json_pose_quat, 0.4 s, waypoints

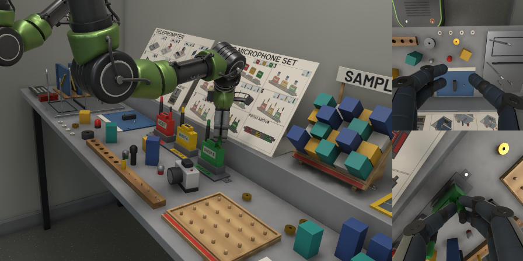R 541 -156 126, -5 -9 -100, -66 -74 10, 1, tips 0 -8 146, 12 11 146, -12 8 147. L 328 399 272, 0 0 -100, 11 99 -1, 31, tips 0 25 145, 12 -23 147, -12 -24 146. Base. Camera -111 -848 501, 59 73 -36, 79 -60 8
{"right": {"position": [0.541, -0.156, 0.126], "rotation": [0.049, 0.934, -0.355, -0.006], "gripper": 0.001, "thumb": [0.000, -0.008, 0.146], "index": [0.012, 0.011, 0.146], "middle": [-0.012, 0.008, 0.147]}, "left": {"position": [0.328, 0.399, 0.272], "rotation": [0.002, -0.053, -0.999, 0.002], "gripper": 0.031, "thumb": [0.000, 0.025, 0.145], "index": [0.012, -0.023, 0.147], "middle": [-0.012, -0.024, 0.146]}, "base": [0.000, 0.000, 0.000]}

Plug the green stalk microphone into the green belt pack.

{"right": {"position": [0.543, -0.156, 0.129], "rotation": [0.032, 0.934, -0.355, 0.001], "gripper": 0.000, "thumb": [0.000, -0.005, 0.145], "index": [0.012, 0.006, 0.145], "middle": [-0.012, 0.007, 0.146]}, "left": {"middle": [-0.012, -0.023, 0.146]}}
